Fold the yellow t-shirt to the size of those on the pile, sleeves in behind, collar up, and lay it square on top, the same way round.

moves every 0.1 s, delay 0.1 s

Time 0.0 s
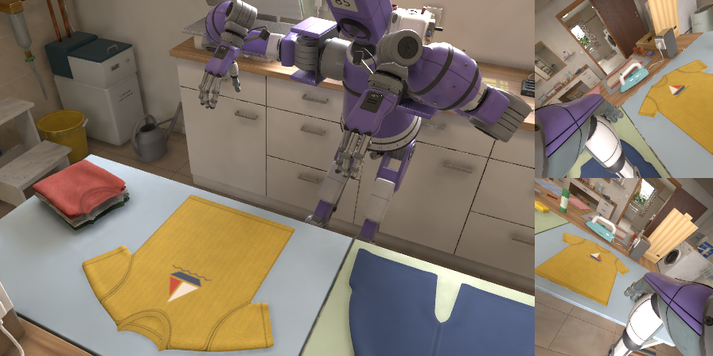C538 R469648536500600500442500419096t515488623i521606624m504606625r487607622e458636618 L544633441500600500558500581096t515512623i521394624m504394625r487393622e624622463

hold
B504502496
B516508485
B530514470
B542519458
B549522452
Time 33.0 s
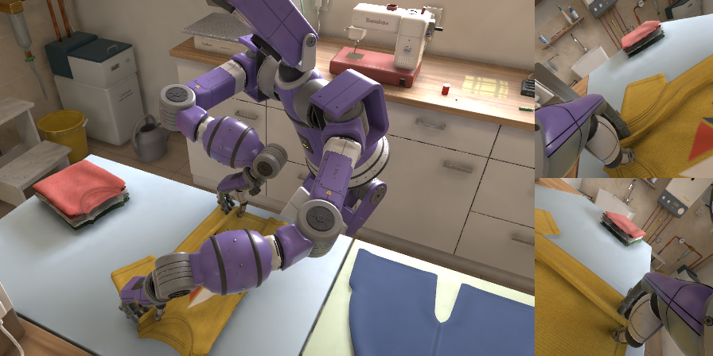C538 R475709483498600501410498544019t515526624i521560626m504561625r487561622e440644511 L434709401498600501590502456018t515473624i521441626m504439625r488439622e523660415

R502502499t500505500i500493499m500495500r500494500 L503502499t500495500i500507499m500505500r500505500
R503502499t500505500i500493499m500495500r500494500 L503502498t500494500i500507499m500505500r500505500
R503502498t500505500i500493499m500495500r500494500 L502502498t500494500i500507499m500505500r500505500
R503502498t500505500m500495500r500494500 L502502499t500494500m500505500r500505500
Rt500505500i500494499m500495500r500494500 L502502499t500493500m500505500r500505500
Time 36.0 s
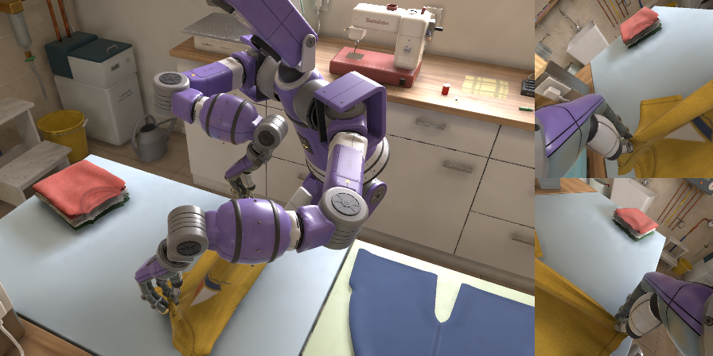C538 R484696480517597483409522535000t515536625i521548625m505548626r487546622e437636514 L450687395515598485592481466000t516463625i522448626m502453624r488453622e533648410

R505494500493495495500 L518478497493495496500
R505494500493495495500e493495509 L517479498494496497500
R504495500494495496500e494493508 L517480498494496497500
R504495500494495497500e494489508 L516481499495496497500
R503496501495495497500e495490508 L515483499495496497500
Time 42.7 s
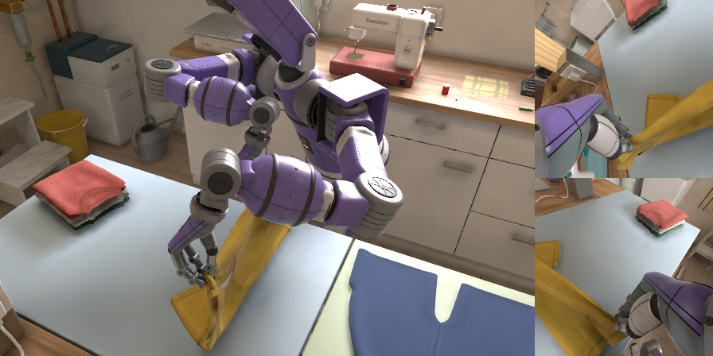C538 R490691480534589469409539510000t515537625i521549625m505548626r487546622e431630523 L470667392528591470594467488000t516462625i522448626m504451625r488453622e547638409

L505500498
L503500499500499500500
hold
R499501500500501499500 L496501500500501499500
R499501500500502499500 L491503501500502499500
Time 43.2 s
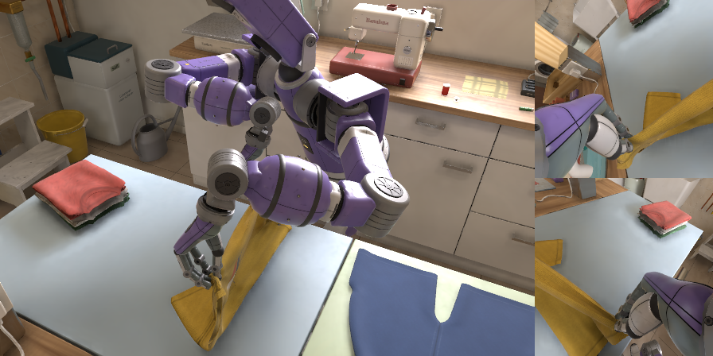C538 R490691479535589469408539509000t515537625i521549625m505548626r487546622e431630523 L472667392529591470594467490000t516462624i522448626m504451625r488453622e549639409

R498502500501503499500 L486505502501503499500
R498502501501504499500 L484507502501504498500
R497502501502504498500 L483508502502505498500
R497502501502504498500 L483510503502505498500
R498502501503504498500 L482512503502504497500
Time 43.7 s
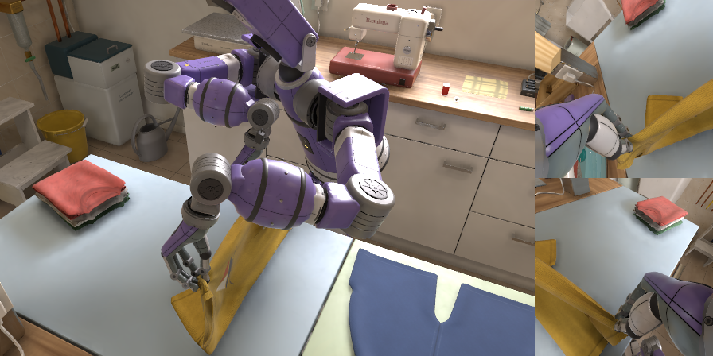C538 R489692480535588469410541515000t515537625i521549625m505548626r487546622e430631523 L466670392530591470592465484000t516462624i522448626m504451625r488453622e542639409

R498503500503505498500 L482514503502504497500
R497503500503505497500 L481516503503505497500
R496504500504505496500 L481519502503505496500
R496504499504504496500 L481521502503504496500
R497505499504504496500 L482521502504504496500
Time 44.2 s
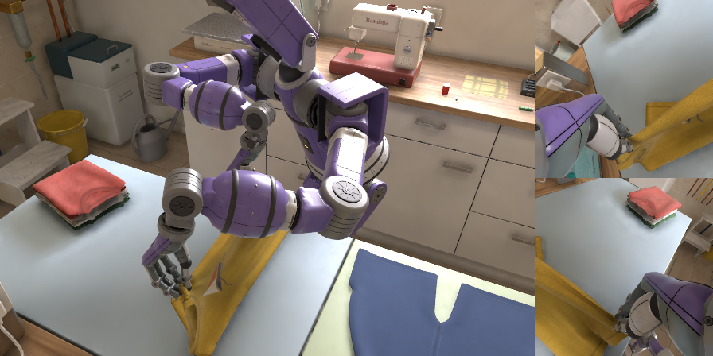C538 R488693480537588471414544525000t515537625i521549625m505548626r487546622e429633524 L456678394533590472588460474000t516462624i522448626m504451625r488453622e530642410

R497505499503503495500 L485520502504504496500
R496505500503503495500 L487520502503503496500
R496505500503502496500 L488518501502503497500
R496505499503502497500 L489517501502502497500
R497505500502502498500 L491515502502502497500
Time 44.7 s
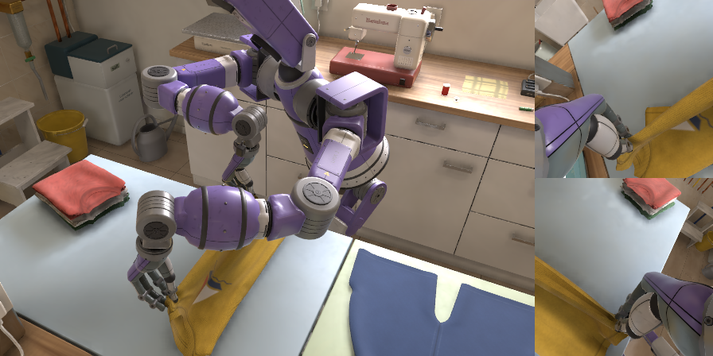C538 R486696479542587474419549532000t515537625i521549625m505548626r487546622e428637527 L448689395538589476583456466000t516462625i522448626m504451625r488453622e519645414

R497505500502502499500 L492513502
R497504500502501499500 L493511502501501498500
R497503500 L494509501501501498500
R497503501501501499500 L495508501501501499500
R498503501501501500500 L496506501
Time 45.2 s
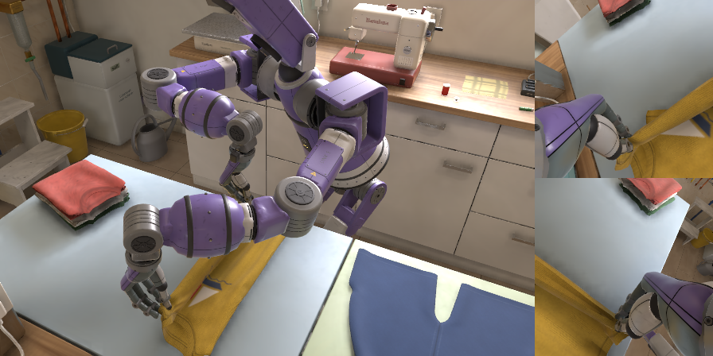C538 R484698479544586476421550536000t515537625i521548625m505548626r487546622e427639528 L444695396541588478580453463000t516462625i522448626m504451625r488453622e512647417

hold
L499501500
R499500500
hold
hold
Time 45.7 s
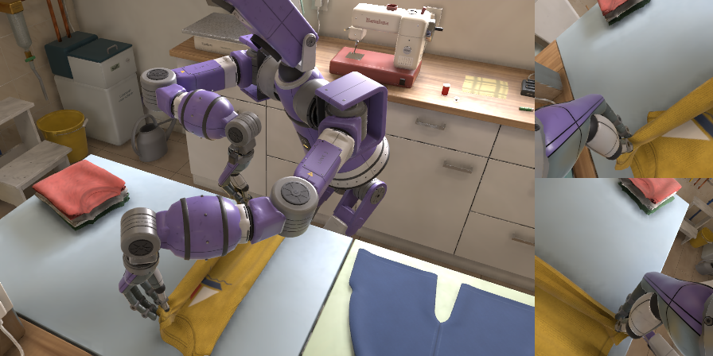C538 R484699480544587476422550537000t515537625i521548625m505548626r487546622e427639528 L443697396541588478580453463000t516462625i522448626m504451625r488453622e510648418

L500500500501500499500
L500501500
R498501501501500499500 L498502501
R496503502 L496504502
R494504503 L494506502
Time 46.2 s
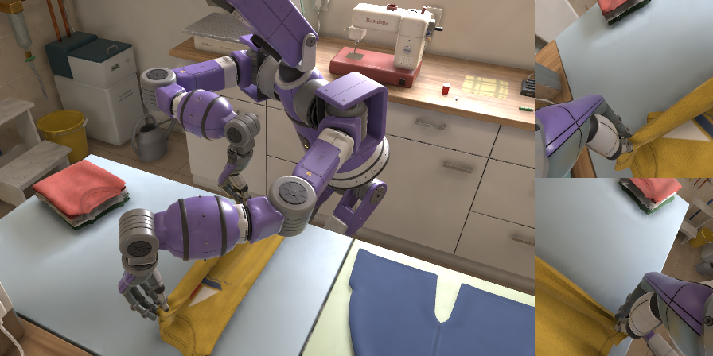C538 R483699480545586477422550537000t515537625i521548625m505548626r487546622e426639529 L443698397542588478580453462000t516462625i522448626m504451625r488453622e509648419

R494504503 L494506503501500500500
R493504504501500500500 L493506504
R493505504 L492507504
R492505504 L492507504
R491506504 L491507504
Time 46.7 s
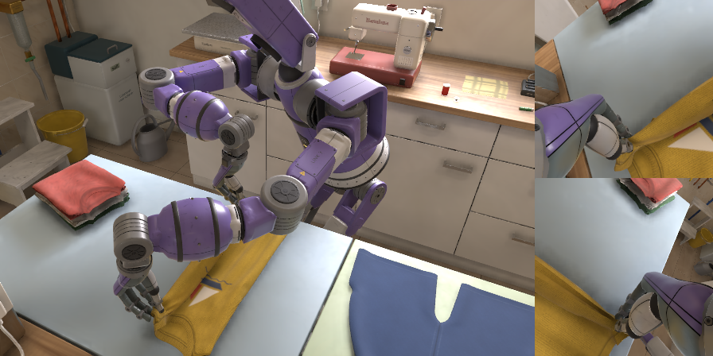C538 R480701482545587478422550538000t515537625i521548625m505548626r487546622e425640532 L439701398542588479580453462000t516462625i522448626m504451625r488453622e506649421

R491506504 L491506504
R491506505 L491506504
R492506505 L492506504
R492506504501500501500 L492506504
R493505503 L493506503
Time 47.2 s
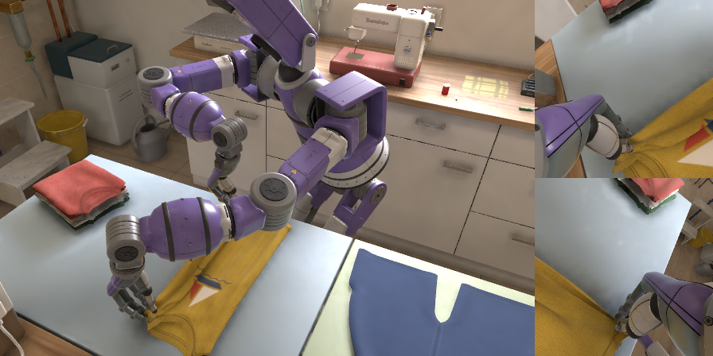C538 R475705484545587478422550538000t515537625i521548625m505548626r487546622e422642537 L435704401542588479580453462000t516462625i522448626m504451625r488453622e501650424

R493505503501500502500 L493505503
R495504503501500502500 L495504502
R496503502 L496503502
R498501501500500501500
hold
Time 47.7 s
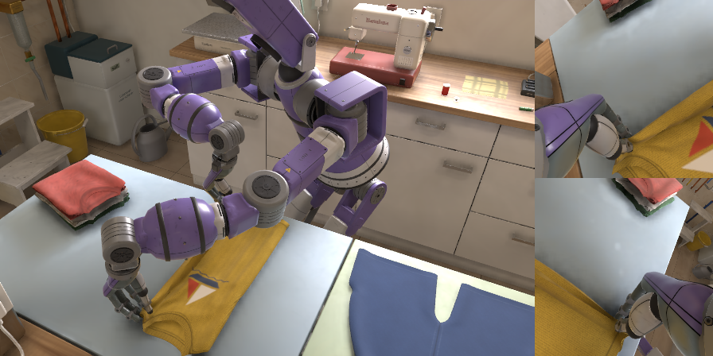C538 R472707485542588479421547539000t515537625i521548625m505548626r487546622e422643538 L432707402542588479580453462000t516462625i522448626m504451625r488453622e497651427

hold
hold
R500499499502500502500t505535482i498480490m500491494r500503500 L500499500502500502500t504466482i497523488m501508495r500498500
R501498499503500505500t502515493i500501499m499505498r499511501 L500499501503500505500t501486493i499506497m500494499r499492501e510499491
R501498499503500507500t500488500i500520501m500524501r499529502 L501499500504500507500t499512500i500482501m500481501r499473502
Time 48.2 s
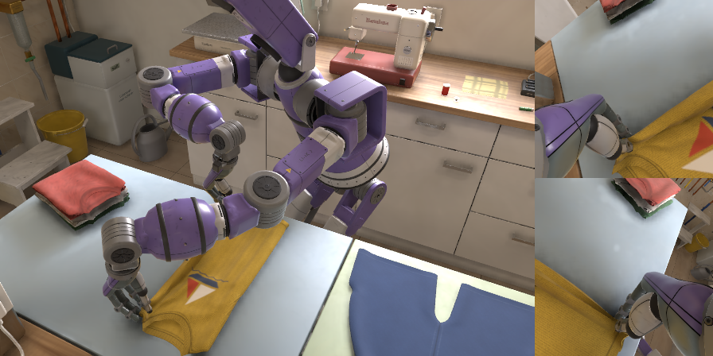C538 R472706485540589481420545539000t515537625i521549625m502547625r487548622e422642537 L431706402540590481581456461000t516461624i522447626m504450625r488452622e497651427

R501499500504500508500t500475501i500526501m500527502r498530501 L501499500504500508500t499525500i499475499m500473500r499473500
R500499500505500509500t500471501i499527499m502520500r501520499 L500499500504500509500t499530501i499475498m501476500r501480499
R500499499504500509500t500484500i500515499m501513499r502508498 L500499500504500509500t500518500i499486498r501491498
R500499499504500509500t500496499m501506499 L501499500505500508500t500505500i500495500m500495500r501495499
R500499499504500509500t500501500 L501499501505500508500
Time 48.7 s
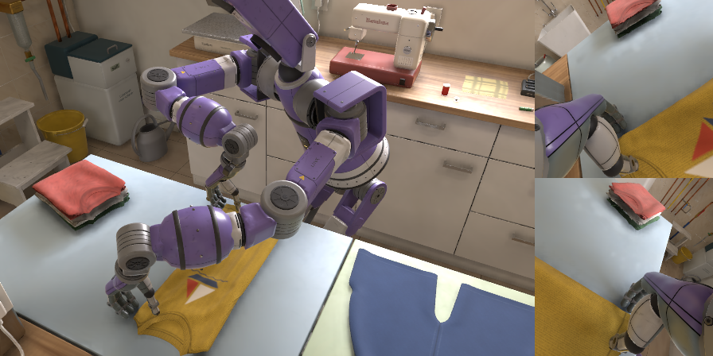C538 R472706485526596487414529542051t515513624i521580625m504577625r487579622e426639529 L431706402526596487586471458052t515487624i521420625m504420625r487423622e506653421

R500498499504500508500e511488484 L500499501504500508500i500501500
R500496500503500507500 L500496500503500507500i500501500
R500493500503500505500i500499500e510482489 L501493500503500506500
R500491500502500504500e508480492 L501490500502500505500
R501486499502500504500e511477491 L501486499502500504500
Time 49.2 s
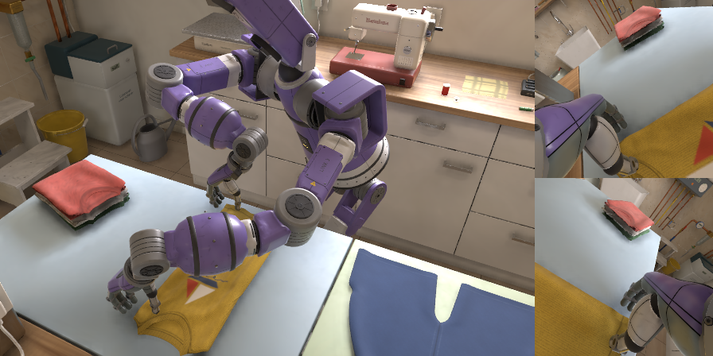C538 R471704485514599493411516543050t515514624i521579625m504579625r488579622e432633521 L431704403514599493589485457051t515486624i521421625m504420625r488420621e513655418

R502481499502500504500e509481493 L502481499502500504500
R505475498502500504500e508491493 L504474498502500505500
R508473497503500504500e507498491 L508473497502500504500
R512470494503500505500e514487489 L512470494502500504500
R516469492502500505500e520477486 L516469492503500504500
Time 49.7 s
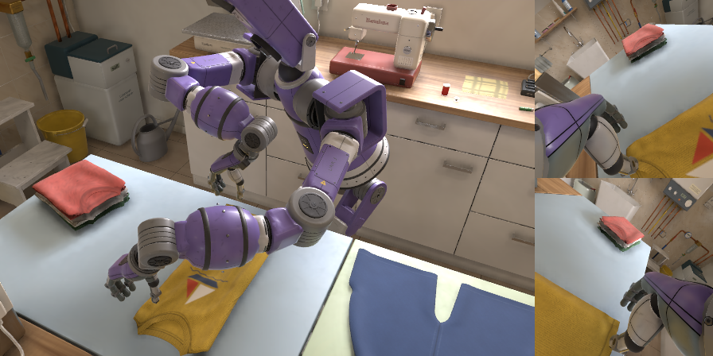C538 R473692484507600497410507544050t515514624i521579625m504579625r488579622e436626517 L433692402506600496590493457051t515486624i521421625m504420625r488420621e518652415

R521469490e525474485 L521470490502500503500
R524473489501500502500e528472486 L524472489501500503500
R523479489501500502500e529475487 L524479489501500502500
R521484490501500502500e527479489 L521484489502500502500
R513491493501500501500 L513491493
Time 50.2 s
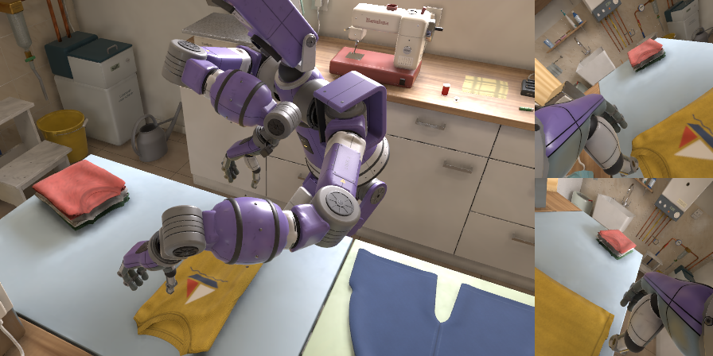C538 R484678479501600499410501544050t515514624i521579625m504579625r488579622e449613510 L444678397500600499590499456051t515486624i521421625m504420625r488420621e529648411

hold
R500500500
hold
R500500500500499500500t500497500i500503500m500503500r500503500 L501500500t500503500i500497500m500497500r500497500
R496500499500496500500t500495500i500505500m500505500r500506500 L505500501500498500500t500505500i500495500m500496500r500495500
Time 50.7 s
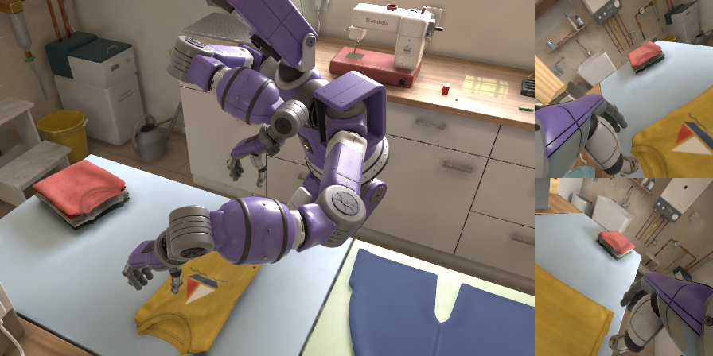C538 R486677478500600500410500544050t515514624i521579625m504579625r488579622e453610508 L446677396500600500590500456051t515486624i521421625m504420625r488420621e531647411

R492500498500493500500 L509500502500496500500m500496500
R490501497500490500500 L512500502500494500500
R490501496500488500500 L514501503500493500500
R489501496500488500500 L516501504500493500500
R488501496500487500500 L517501504500492500500
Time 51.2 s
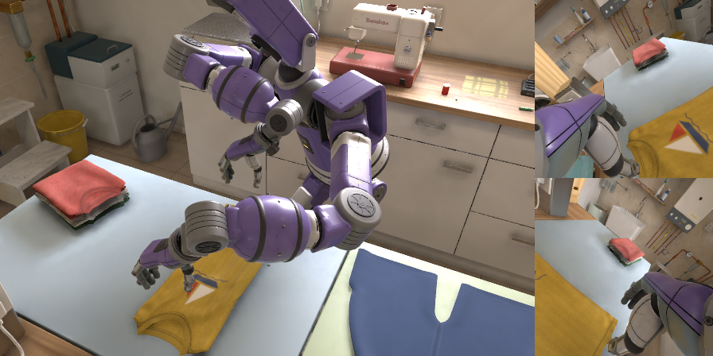C538 R482677477500600500404500529060t515509624i521584625m504584625r488585622e450610510 L452677397500600500594500465060t515491624i521416625m504416625r488415621e538648410

R487501496500486500500 L517501504500492500500
R487501495499485500500 L517502504500491500500
R487502494499485500500 L517502505501490500500
R487502494500485500500 L518502506501490500500
R487503493500484500500 L518503506500490500500
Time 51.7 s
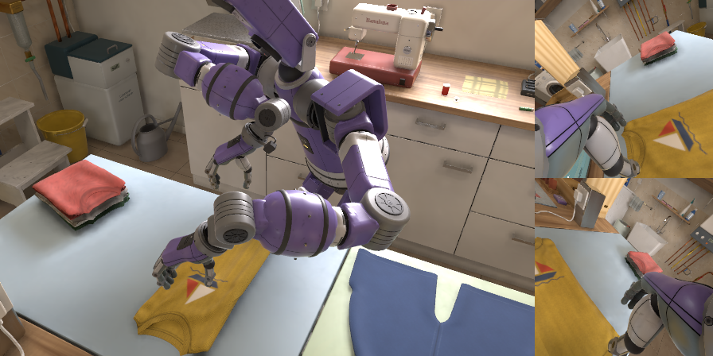C538 R475678474500600500400500503060t515509624i521584625m504584625r488585622e444610516 L461678399500600500598500481060t515491624i521416625m504416625r488415621e552648409

R486503492500483500500 L517503506500489500500
R487503492500483500500 L516503507500489500500
R488503491500484500500 L516503508501488500500
R488504490499484500500 L515504509501488500500
R488504489499483500500 L514505510500488499500
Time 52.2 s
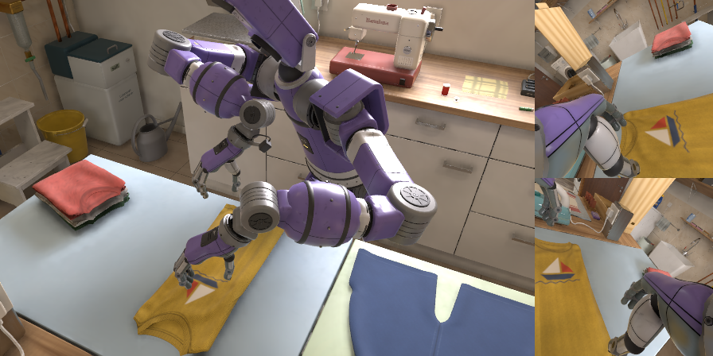C538 R468680469500600501404500473060t515509624i521584625m504584625r488585622e438611522 L470679403500600500600500502060t515491624i521416625m504416625r488415621e565646411

R490504488500484500500 L511504511500488500500
R491505487500484500500 L510505512500487500500
R491506487499484500500 L509506512501487500500
R491507487499484500500 L508507513501486500500
R491508487499485500500 L508508513500487500500
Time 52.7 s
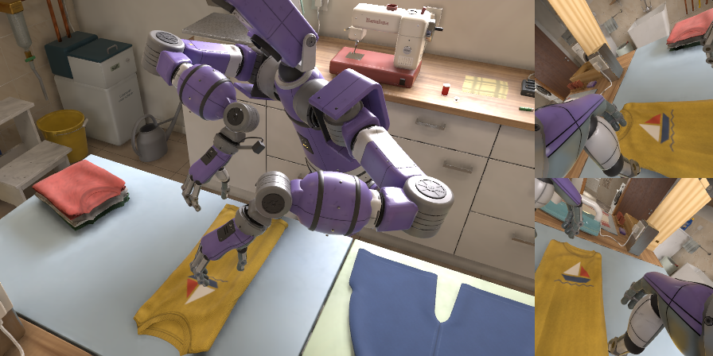C538 R463682463500600500416500445060t515509624i521584625m504584625r488585622e432614527 L475682409500600500597500525060t515491624i521416625m504416625r488415621e573644413

R492509487499485499500 L509509512500487500500
R492510487499486499500e493506508 L508510512501487501500
R492511486498486499500 L507511511501486501500
R493511486498486499500 L507512511501487501500
R494512487499487499500 L506512511501487501500
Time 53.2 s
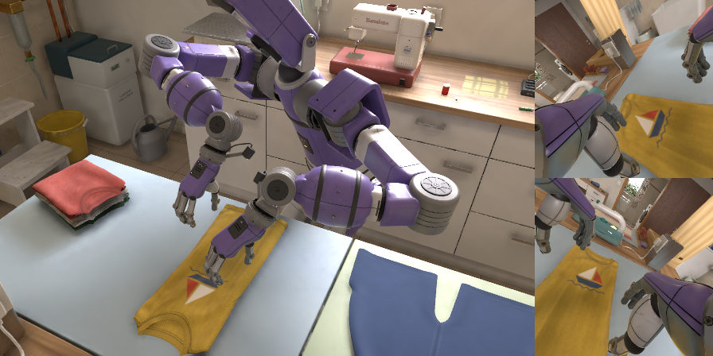C538 R459688456501600499434500425060t515509624i521584625m504584625r488585622e429618531 L480687415498600501588501548060t515491624i521416625m504416625r488415621e577643415

R495513487499488499500 L506513511501487501500
R495512487498488499500 L505513511501488501500
R495512487498488499500 L505512511501489501500
R496513487499489499500 L505513511501489501500
R497513487499491499500 L504512509501489501500
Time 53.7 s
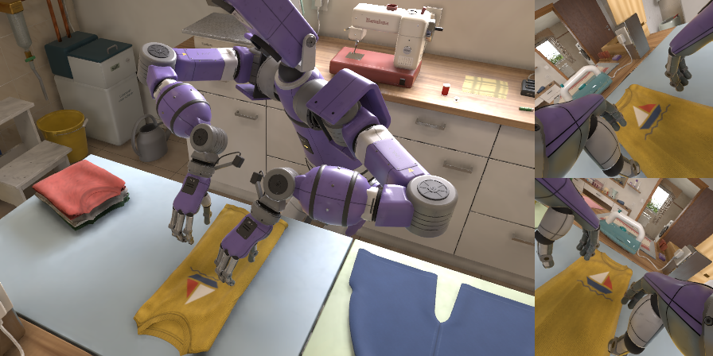C538 R456694449503600498453499412060t515509624i521584625m504584625r488585622e426624533 L482694421496600502575502566060t515491624i521416625m504416625r488415621e576645415

R498511488498491499500 L503512508501490500500
R498511489498492499500 L502511509501490500500
R498510489499492499500 L502511509500491500500e489507497
R499509490499493499500 L501510507500492501500e492504497
R499508492499495500500 L501508505500493501500
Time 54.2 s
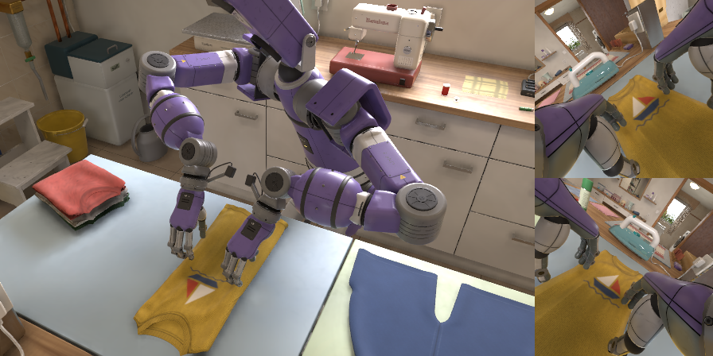C538 R455700443505600497467498406060t515509624i521584625m504584625r488585622e426629531 L484700425494600502561502579060t515491624i521416625m504416625r488415621e572649414

R499505495499497500500 L501505504
hold
R500500500
hold
R500501500 L500501500
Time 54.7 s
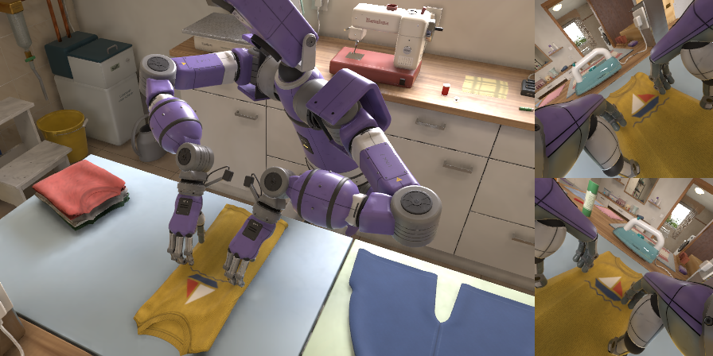C538 R455702441506600496471497404060t515509624i521584625m504584625r488585622e426631531 L484702427493600502558502582060t515491624i521416625m504416625r488415621e570650413

R500505500 L500506500
R500511500 L500511500
R500513500 L500512500
R500512500 L500511500
R500509500 L500509500
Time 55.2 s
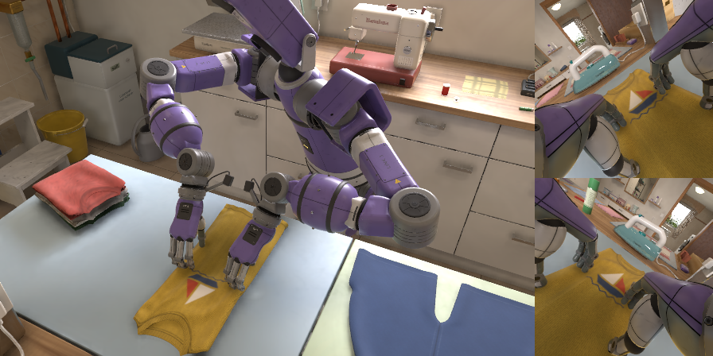C538 R455706441506600496471497404060t515509624i521584625m504584625r488585622e426634530 L484706427494600502558502582060t515491624i521416625m504416625r488415621e570651413

R500506500 L500507500
R500505500 L500505500
R500504500 L500504500
R500503500
hold
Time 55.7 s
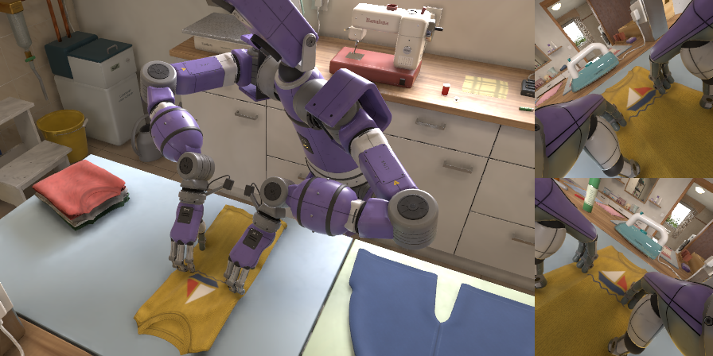C538 R455708441506600496471497404059t515510624i521584625m504584625r488585622e426636530 L484708427493600502558502582060t515491624i521416625m504416625r488415621e570652413

Rm500501501
Rt501499500
Rt501504500i500497500m500498500r500498500 Lt500496500i500502500m500503500r500503500
Rt501505500i500495500m500495500r500495500 Lt500494500i500505500m500505500r500505500
Ri500495500m500495500 Lr500505500
R500502500t500505500i500495500m500495500r500495500 Lt500495500i500505500m500505500r500505500
Ri500495500m500495500r499495500 Lt500495500i500505500m500505500r500505500
Rt500504500i500495500m500495500r499495500 Li500505500m500505500r500505500
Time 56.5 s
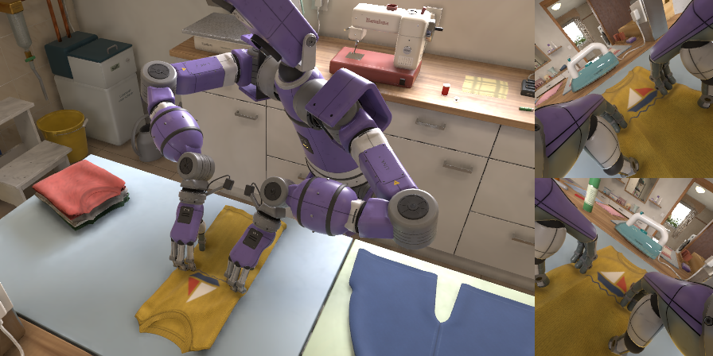C538 R455708441506600496471498404052t515513624i521579625m504579625r488580622e426636530 L484708427493600502558502582051t515487624i521421625m504420625r488421621e570652413

Rt500504500i500495500m500495500r500495500 Lt500496500i500505500m500505500r500505500
Rt500505500i500495500m500495500r500494500 Lt500496500i500505500m500505500r500505500
Ri500495500m500495500r500494500 Lt500496500i500505500m500504500r500505500
Rt500505500i500495500m500495500r500494500 Lt500495500i500506500m500504500r500505500
Rt500505500i500495500m500495500r500494500 Lt500495500i500506500m500504500r500505500
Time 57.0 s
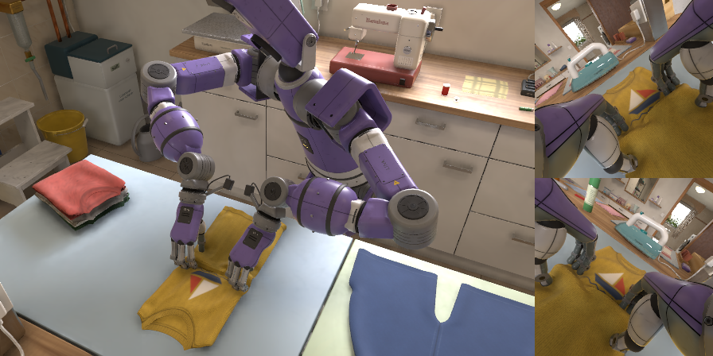C538 R455708441506600496471497404040t515516624i521571625m504572625r487572622e426636530 L484708427493600502558502582040t515483624i521428626m504428625r488429621e570652413

Rt500505500i500495500m500495500r500494500 Lt500495500i500506500m500504500r500505500
Rt500505500i500495500m500495500r500494500 Lt500495500i500506500m500504501r500505500
Rt500506500i500495500m500495500r500494500 Lt500495500i500506500m500504501r500505500
Rt500506500i500495500m500495500r500494500 Lt500495500i500507500m500504500r500505500
Rt500506500i500495500m500495500r500494499 Lt500495500i500507500m500505500r500505500
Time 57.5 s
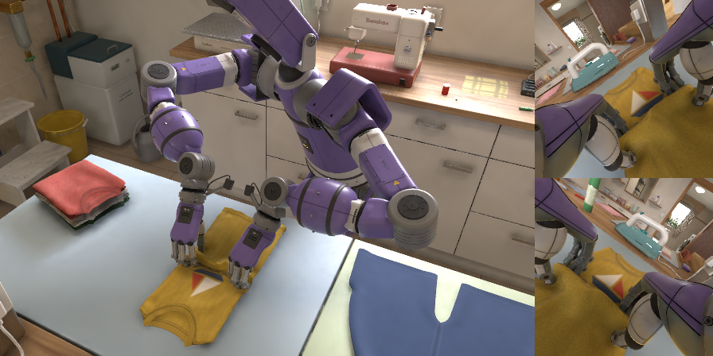C538 R455708441506600496471497404028t515521625i521563625m504564625r488563622e426636530 L484708427493600502558502582027t515477624i521436626m504434625r488437621e570652413

Rt500506500i500494500m500495500r500494499 Lt500494500i500507499m500505500r500505500
Rt500507500i500494500m500495500r500494500 Lt500494500i500508499m500505500r500505500
Rt500507500i500494500m500495500r500495500 Lt500494500i500507499m500505500r500505500
Rt500507500i500494500m500495500r500495500 Lt500494500i500506500m500505500r500505500
Rt500508499i500493499m500495500r500494500 Lt500493499i500506499m500505500r500505500
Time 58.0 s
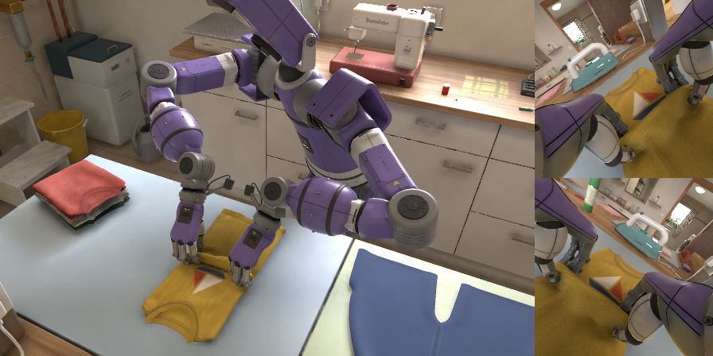C538 R455708441506600496471497404013t515528625i521556626m504557625r487554622e426636530 L484708427493600502558503582013t515471625i521445626m504442625r488444622e570652413

Rt499509499i500492498m500495500r500495500 Lt500491499i500507498m500505500r500505500
R499503500501500500500t499504499m500494500r500496500 Lt500497499m500505500r500505500
Rm500494499 Li499502499m500506500r500504500
Rt500513497i499494498m501497498 Lm500506500
Rt502528491i498487495m501494496 Lt500494499m500504499
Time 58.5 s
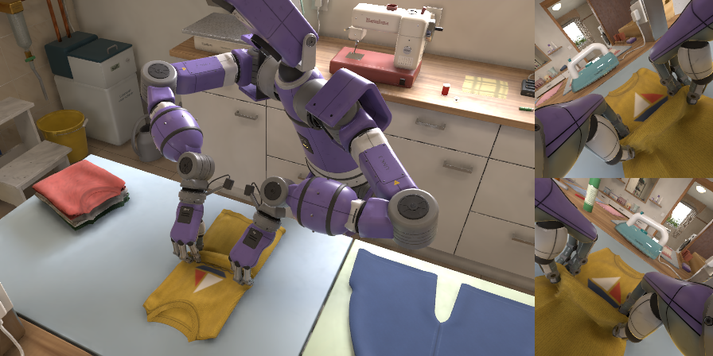C538 R455708441506600496471498404007t515529626i522551626m503551626r487547622e426635529 L484708427493600502558503582008t515471625i522449626m504447626r488452622e570652413

R500503501t504541482i497479490m501491494 Lt501480495i499509497m500504497
Rt505543479i497477488m501489494 L500503500t503467488i498517493m501508495
Ri497477488m501488494 Lt505458480i498524488m501511493
Lm501512493
Ri497476488 Lt504459480i494522489m501513494
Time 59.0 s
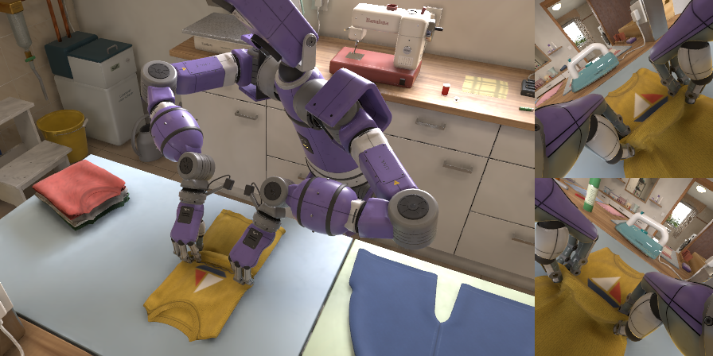C538 R455708441506600496471498404003t516532625i521550626m504551625r487547622e426635529 L484708427493600502558503582004t516468625i524450626m504449626r487452622e570652413

R499503500t505543479 Li497523488m503512494
Ri497475487 Lt505459480i497524488
Rm503488494 Lm504513494
Ri497475487
Lt505458479i497525487
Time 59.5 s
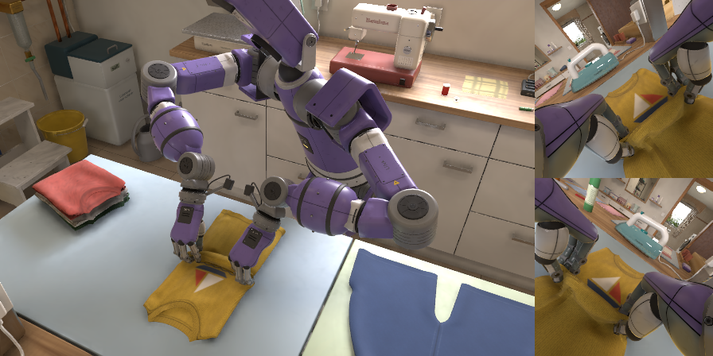C538 R455708441506600496471498404003t516533625i521550626m507551626r487547622e426635529 L484708427493600502558503582003t515468625i521450626m501450626r487452622e570652413

R499503499 L500503499
hold
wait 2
L500503498
hold
hold
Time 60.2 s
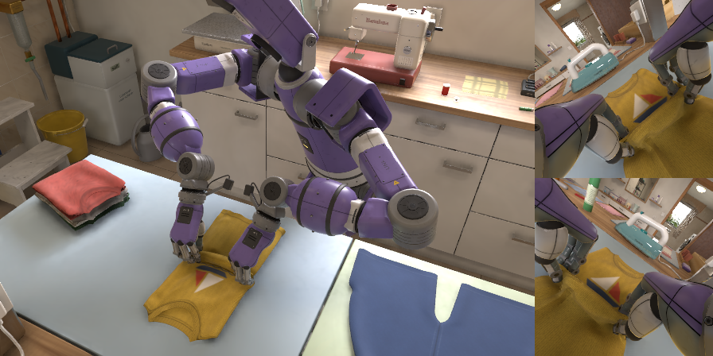C538 R455708440506600496471498404003t516532625i522550626m508550626r487547622e426635529 L484708427493600502558503582003t515468625i521450626m501450626r488453622e570652413

hold
R499503499
hold
hold
hold
hold
L500503498
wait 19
R499499498 L500498498
R498494496 L499494496
R497490495 L498490494
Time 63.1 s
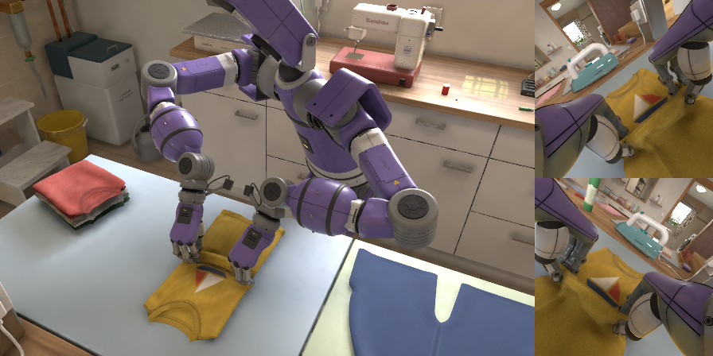C538 R455708440506600496471498404003t516532625i522550626m509551626r487547622e426635529 L484708426493600502558502582003t515468625i521450626m502450626r488453622e570652413

R496487495 L498487494
R496485494 L497484494
R496483493 L497483493
R496483492 L497484491
R496483491 L496483491
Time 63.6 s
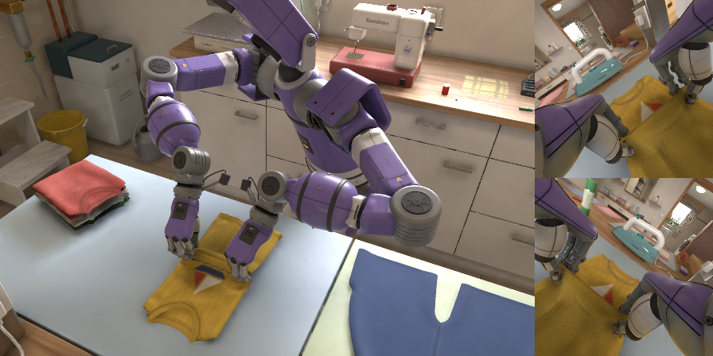C538 R453701437506600496471498404003t516533625i522550626m509551626r487547622e427631528 L482701423493600502558502582003t515468625i521450626m502450626r488453622e570650413

R497483492 L496483492
R497482493 L497482493
R497482495 L498482494
R497482496e503488500 L498482495e500497499
R498483497 L498484496e497494499
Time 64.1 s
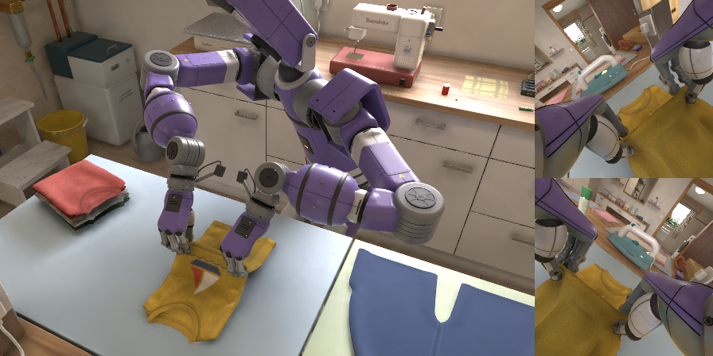C538 R451692433506600496471498404003t516533625i522550626m509551626r487547622e429627527 L481691419493600502558502582003t515468625i521450626m501450626r488453622e570647413

R499485497 L498485497e496495499
R499487498 L499486498
R499489499 L500489499
R499494500 L500494500
L500498500
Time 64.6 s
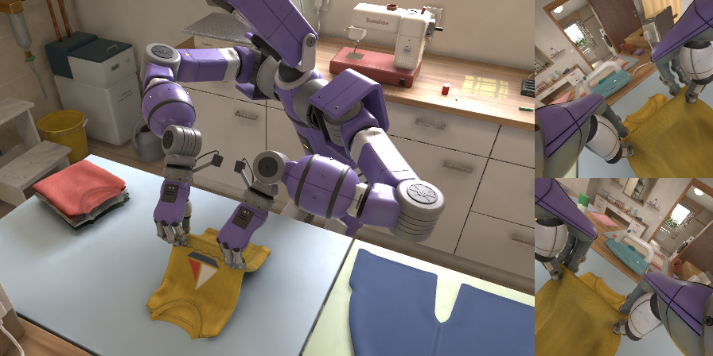C538 R450684432506600496471498404003t516533625i522550626m509551626r487547622e430622527 L480684418493600502558502582003t515468625i521450626m501450626r488453622e569645412

R500500500
L500500500
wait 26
R500495500 L500495500
R500490500 L500490500
R500485500 L500486500
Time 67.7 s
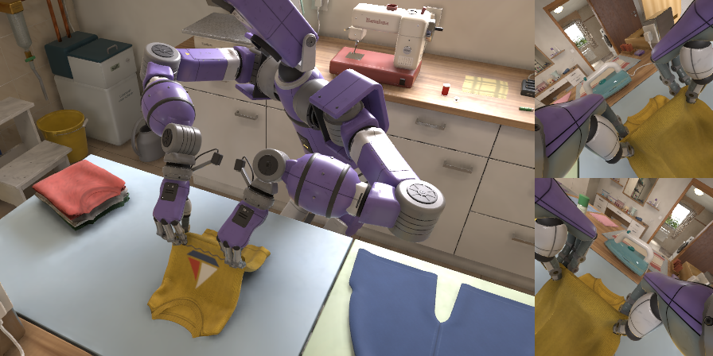C538 R450683432506600496471498404003t516533625i522550626m509551626r487547622e430622527 L480683418493600502558502582003t515468625i521450626m501450626r488453622e569645412

R500484500 L500484500
R500483500 L500482500
R500481500499500500500 L500481500
R500478500 L500480500
R500479500 L500479500
